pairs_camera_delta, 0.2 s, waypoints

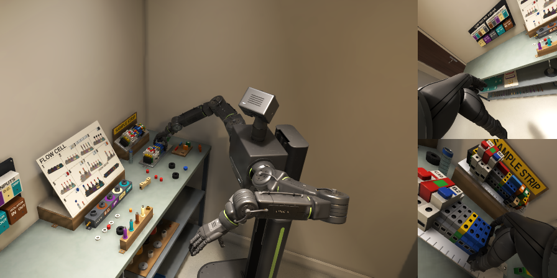R -303 42 2203, -9 87 49, -93 -25 27, 49, tips 12 -1 105, 12 84 105, 6 37 52, -9 36 47, -18 35 43. L -5 340 1109, -9 86 50, 97 -3 22, 81, tips 13 10 103, 18 -89 104, 3 -90 105, -11 -90 102, -24 -88 86. Base. Camera 1193, 8 -87 -49

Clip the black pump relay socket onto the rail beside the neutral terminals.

R: position x=+0 y=+3 z=+3 rotation rx=+0.1 ry=+0.1 rz=-0.5 grip=-15 thumb thumb_x=+2 thumb_y=+39 thumb_z=-4 index index_x=+3 index_y=-43 index_z=-3 middle middle_x=+0 middle_y=+0 middle_z=+0 ring ring_x=+0 ring_y=+0 ring_z=+0 little little_x=+0 little_y=+0 little_z=+0 | L: position x=-2 y=-2 z=+1 rotation rx=-0.1 ry=+0.1 rz=-0.1 | base forward=+0 left=+0 turn_left=+0.0
